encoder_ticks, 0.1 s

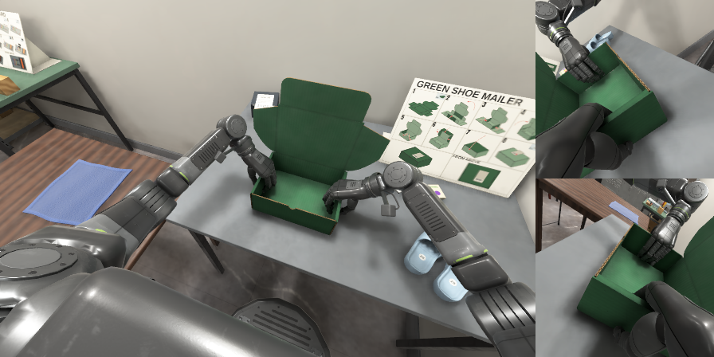R joints 46 23 -51 75 81 -73 -53, 461 -51 24, -12 5 -99, 5 100 5, 8, tips 17 36 122, 22 58 125, 4 60 124, -12 61 121, -28 62 109. L joints 39 29 -30 72 75 -93 -72, 464 211 26, -10 5 -99, 5 100 4, 3, tips 17 -48 122, 20 -66 124, 4 -66 124, -13 -66 122, -28 -87 110. Torso joints 321. Base. Head 20 51. Camera 72 27 625, 57 22 -79, 35 -94 -1
2566,2305,1470,2904,2970,1218,1446,8,17,36,122,22,58,125,4,60,124,-12,61,121,-28,62,109,2497,2380,1705,2870,2904,992,1230,3,17,-48,122,20,-66,124,4,-66,124,-13,-66,122,-28,-87,110,321,0,0,2048,2281,2627

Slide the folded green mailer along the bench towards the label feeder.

2567,2303,1473,2892,2975,1216,1440,5,16,37,121,21,55,124,4,59,123,-12,61,121,-28,62,109,2502,2377,1704,2858,2902,991,1229,0,19,-79,101,20,-45,116,5,-59,120,-12,-62,121,-28,-88,110,321,0,0,2048,2283,2626
